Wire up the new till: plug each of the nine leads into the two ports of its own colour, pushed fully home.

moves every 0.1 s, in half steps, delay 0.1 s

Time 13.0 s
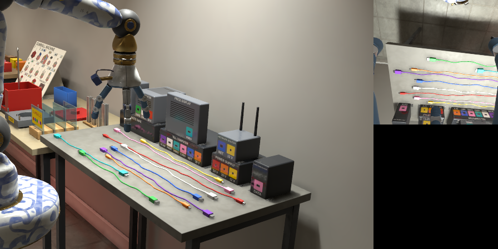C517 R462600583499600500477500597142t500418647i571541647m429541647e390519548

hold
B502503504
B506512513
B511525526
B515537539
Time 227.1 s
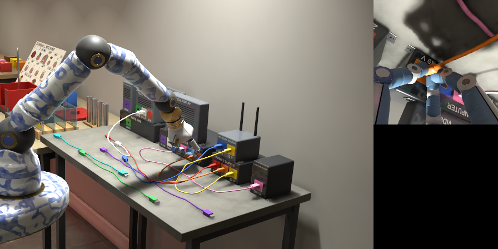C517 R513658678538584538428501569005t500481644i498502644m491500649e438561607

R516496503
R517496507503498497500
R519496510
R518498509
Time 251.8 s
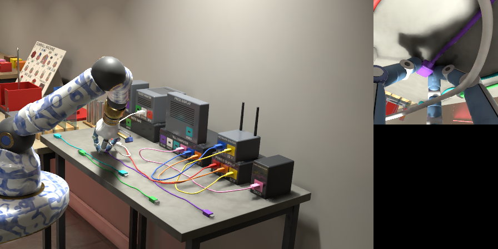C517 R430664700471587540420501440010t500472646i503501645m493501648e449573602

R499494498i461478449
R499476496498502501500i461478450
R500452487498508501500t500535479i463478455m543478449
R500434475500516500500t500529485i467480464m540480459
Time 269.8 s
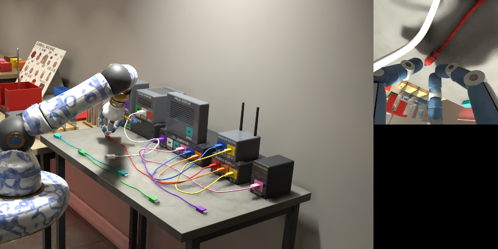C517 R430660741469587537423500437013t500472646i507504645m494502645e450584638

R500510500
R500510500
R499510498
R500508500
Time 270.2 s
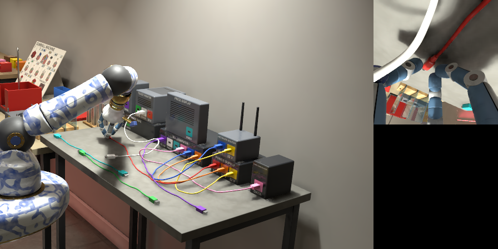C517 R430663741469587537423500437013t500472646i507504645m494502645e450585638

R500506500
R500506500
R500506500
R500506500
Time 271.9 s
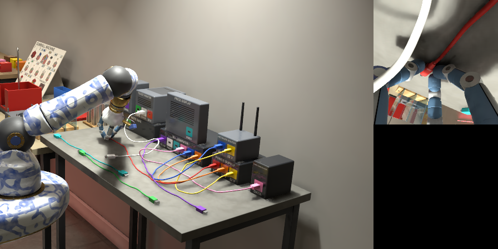C517 R429665741469587538422500437009t500476647i504502646m491503648e451586638

R496508501500500500500t500522489i476487479m528486477
Rt500534478i463479458m540479455
Rt500537473i460478449m542478447
R497502499t500536475m542479449
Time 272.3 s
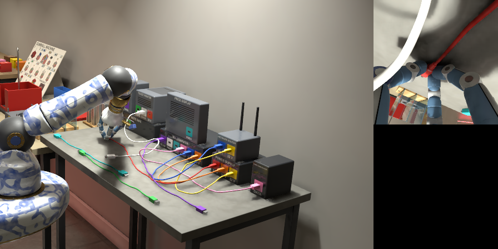C517 R429665741470587538422501437004t500479645i503501645m494501646e451586638

R497488499i461478451
R497468499500504500500
R500452494500514500500t500531481i464479459m540480457
R498442488500524500500t500526485i468482467m535482465
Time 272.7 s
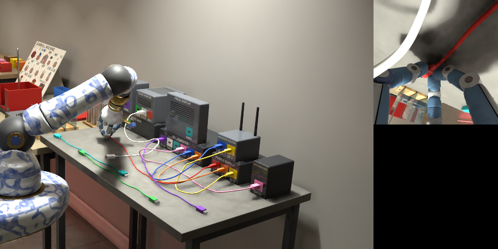C517 R429661741471587539421501439004t500480644i502501644m494501646e449581637

R497438484500530500500t500525487i469482470m534483468
R498438484500534500500
R500442483500536500500t500527484i468481466m536482464
R498444484500536500500t500531481i464480460m539480458
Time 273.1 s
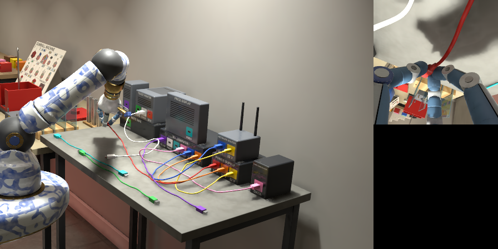C517 R429647738481587545409501459004t500479645i503501645m493501646e440567630

R501448485501536502500t500534477i462478454m541479452
R504454486501534502500t500535476i461478451m542479449
R512470485500534500500
R519486487500536500500
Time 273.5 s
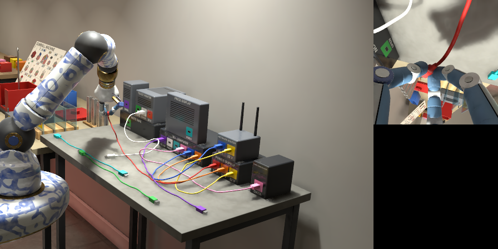C517 R430637734493587549401500486004t500480644i502501644m494501646e429556625

R524498483500536500500t500531480i464479458m540480456
R523502481500536500500t500526485i468481467m536482465
R522504479500536500500t500525486i469482469m534483467
R522506479500536500500t500528483i466480463m537481461
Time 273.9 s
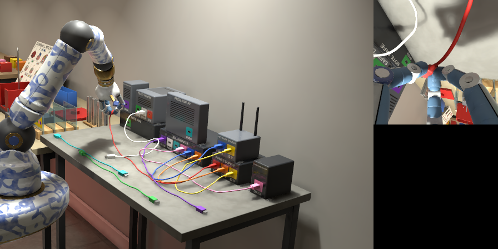C517 R436636731507587548401500513004t500480644i503501645m493501646e419550625

R523506481500536500500t500527484i468481466m536482464
R524504485500536500500
R525502491499536498500i467481466
R525502493500536500500t500525486i469482469m534483467
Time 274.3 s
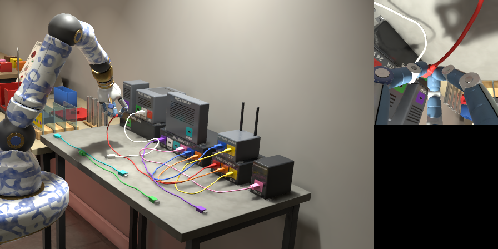C517 R441638727519587545408500540004t500480644i502501645m493501646e412547627

R528500501502536499500t500528483i466480463m537481461
R530500506502536499500t500525486i469482469m534483467
R530500513500536500500t500529483i466480463m537481461
R534500518500534500500t500525486i469482469m534483467
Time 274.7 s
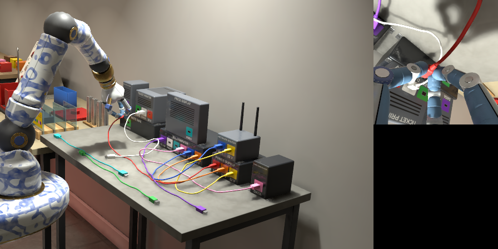C517 R448638727531587538422500563004t500480644i502502645m493501646e410548632

R543500525500530500500t500527484i468481466m536482464
R547502530501522497500t500525486i469482469m534483467
R542502528501512497500
R531502523t500529483i466480463m537481461
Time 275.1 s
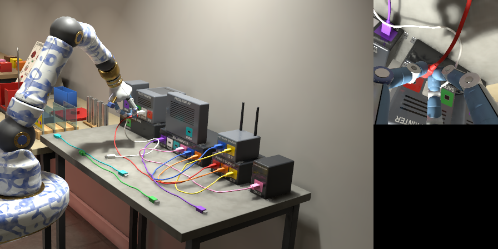C517 R457639733538587531436500577004t500480644i502502645m493501646e414553640

R517500513500502500500m538481461
R506500504t500525486i469482469m534483467
hold
R500500500
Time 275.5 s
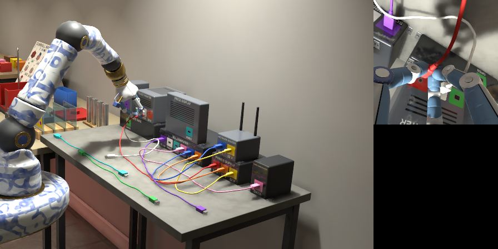C517 R460639735538587530437500578004t500480644i502502645m493501646e416554642

hold
R501500504
R505500507
R507500508501498502500
R507500508499498503500
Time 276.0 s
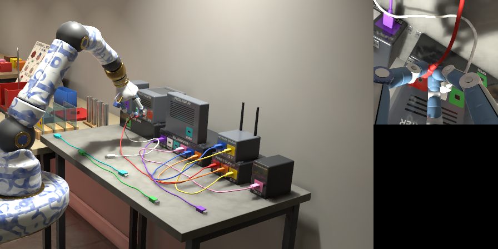C517 R461639736538587530437500578004t500480644i502502645m493501646e417555643

R507498508
R505500509
R505500509
R507500508499498503500
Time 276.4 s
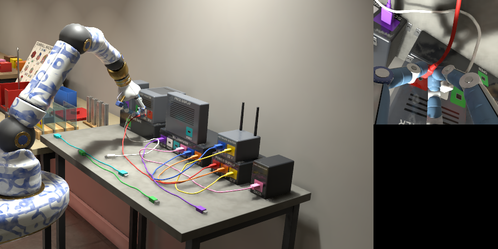C517 R462639738537588530437500577004t500480644i502502645m493501646e418557644

R507500508
R508500506500500500500
R508500506
R508500506
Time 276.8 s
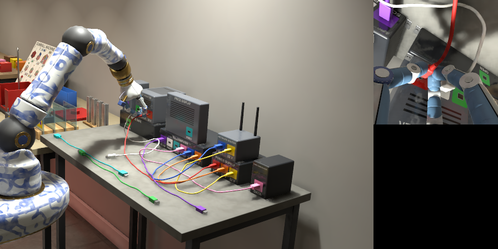C517 R464640740536588530436500577004t500480644i502502645m493501646e420558646

R508500506
R509500507
R512500509t500529483i466480463m537481461
R512500509t500532479i463479457m540479455
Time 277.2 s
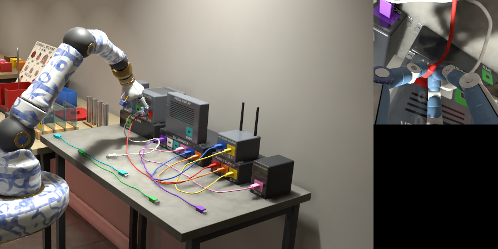C517 R465640741536588530436500577004t500480644i503502645m494501646e421560647

R499502498t500535476i461478451m542478449
hold
R497500497
hold
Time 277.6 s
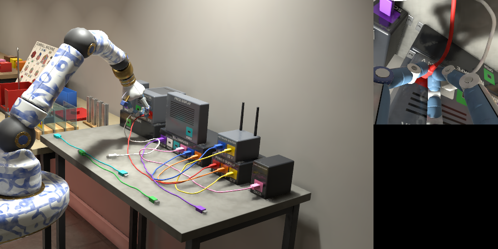C517 R466640741536588530436500577004t500480644i502502644m493501646e421559646

hold
hold
R505500502
R513500506
R518500509
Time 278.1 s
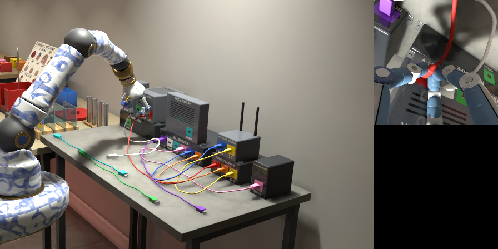C517 R466640741536588530436500577003t500481644i502502644m494501646e421560647

R521502512
hold
R516504509
R508504506
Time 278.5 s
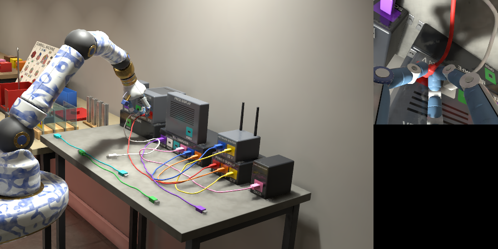C517 R466640741536589529436500577003t500481644i503502645m494501646e422561648

R500502500
R500502500
hold
Ri461477451
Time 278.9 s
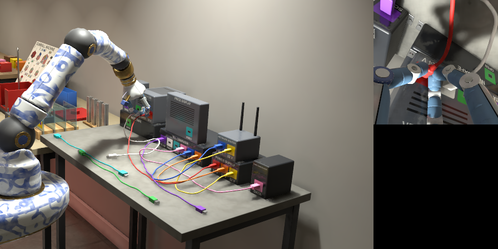C517 R466640741536588530436500577003t500481644i502502644m494501646e421560647

hold
Rt500518489i472483472m531484471
Rt500484499i501500499m502501498
Rt500479498
Rt500479498i501501500
Rt500490501m505501498
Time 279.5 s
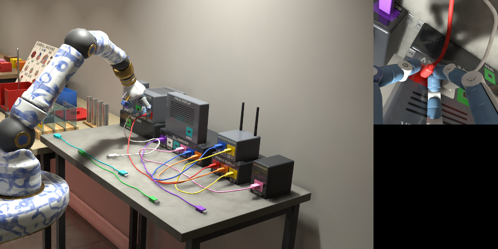C517 R466640741536588530436500577018t500462642i506502645m493502645e421560647

Rt500505502m507500497
Rt500511502m510499496
Rt500511501m511498494
Rt500505501m505498498
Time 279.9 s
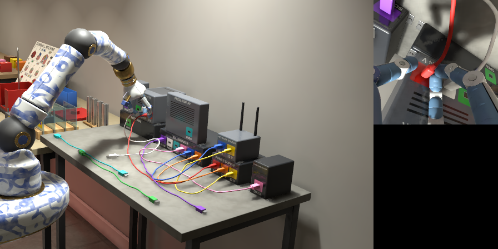C517 R467640741536588530436500577014t500469644i508503646m496503645e421560647

Rt500501501m502499498
Rt500498501m501499499
Rt500498501m501499499
hold
R497498499t500499501
R489486493
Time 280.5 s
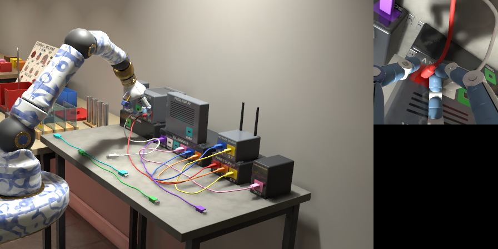C517 R466640741536588530436500577015t500468646i507503646m494503645e421560647

R479474482
R465468466
R456466448500502500500
R461474425500510500500
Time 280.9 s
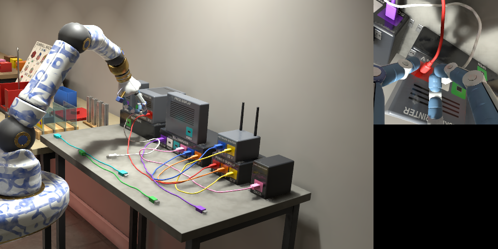C517 R460633734536588530436500577015t500468646i507502646m494503645e415553640

R473488410498518501500
R495504402498526501500
R515514399498534501500
R525518398498538501500
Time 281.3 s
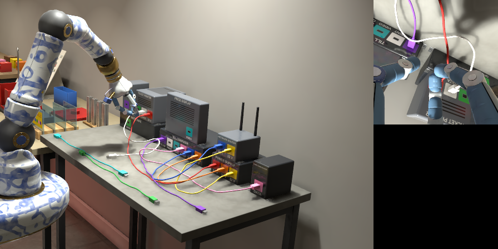C517 R458633713542588523452500588015t500468646i507502646m494503645e404545629

R526520400500538500500
R524520400500538500500
R524520400498536501500
R527520401498536501500
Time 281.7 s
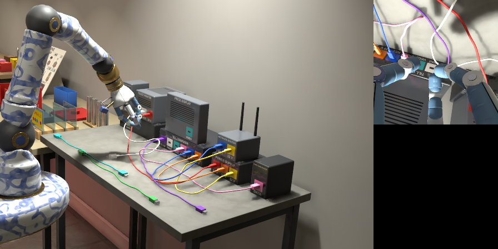C517 R463637691546588511478500597015t500468646i507502646m494503645e398542622

R527520401498538501500
R525520402500538500500
R525520402500536500500
R524520400498536501500
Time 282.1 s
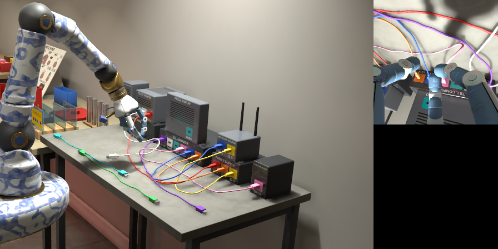C517 R469642669548588498506499600015t500468646i507502646m494503645e395541618

R526518400498538501500
R527518401499538498500
R525518402499536498500
R525520402498536501500
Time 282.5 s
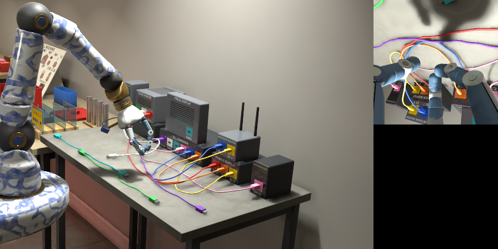C517 R475646647546588485533499594015t500468646i507502646m494503645e395540616

R527520401498538501500
R527520401498538501500
R525518402499536498500
R527518401499536498500
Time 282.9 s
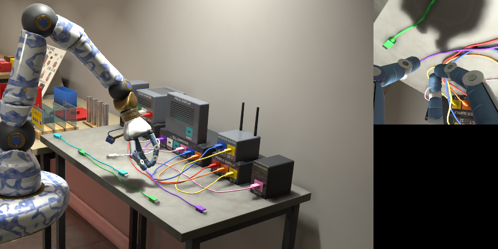C517 R480650625539588472558500582015t500468646i507502646m494503645e400541615

R526518404500536500500
R523520415498532501500
R518522432497526499500
R511526458499516498500
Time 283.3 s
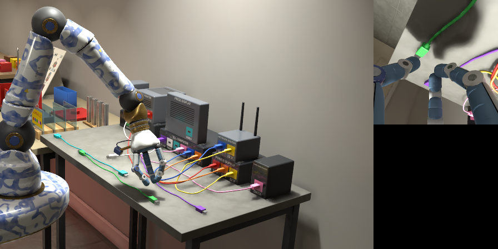C517 R485655606531588463576500565015t500468646i507502646m494503645e407543614

R505528479500508500500
R502518493
hold
hold
